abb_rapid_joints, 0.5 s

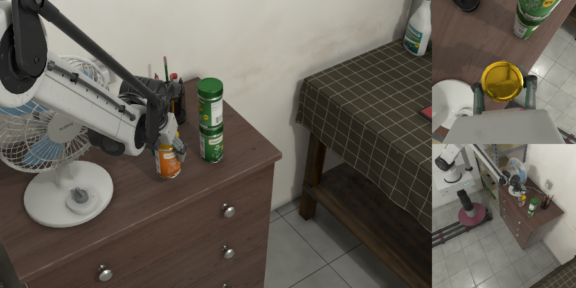R joints -41 50 141 0 69 0, 630 515 92, 27 23 -93, 65 -76 0, 57. Torso joints 440. Camera 235 -335 955, 39 63 -67, 84 -54 -1
MoveAbsJ [-40.7,49.6,140.8,-0.1,69.1,0.1], vmax, fine, tool0;
g_MoveTo 57.0;
Set_torso [440.5];

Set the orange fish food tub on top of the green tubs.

MoveAbsJ [-40.2,39.0,126.4,-0.4,69.0,1.0], vmax, fine, tool0;
g_MoveTo 54.9;
